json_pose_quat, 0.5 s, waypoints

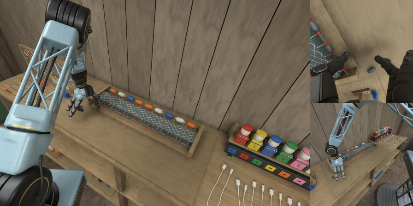R 744 76 84, 4 -5 -100, -56 82 -7, 80, tips 0 -53 176, 30 124 158, 0 50 178, -30 125 157. Base. Camera -111 -324 878, 76 -4 -65, 1 -100 7
{"arm": {"position": [0.744, 0.076, 0.084], "rotation": [0.012, -0.294, 0.955, -0.031], "gripper": 0.080, "thumb": [0.000, -0.053, 0.176], "index": [0.030, 0.124, 0.158], "middle": [0.000, 0.050, 0.178], "ring": [-0.030, 0.125, 0.157]}, "base": [0.000, 0.000, 0.000]}

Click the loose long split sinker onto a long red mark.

{"arm": {"position": [0.761, 0.081, 0.072], "rotation": [0.033, -0.294, 0.950, -0.104], "thumb": [0.000, -0.052, 0.176], "index": [0.030, 0.126, 0.156]}}
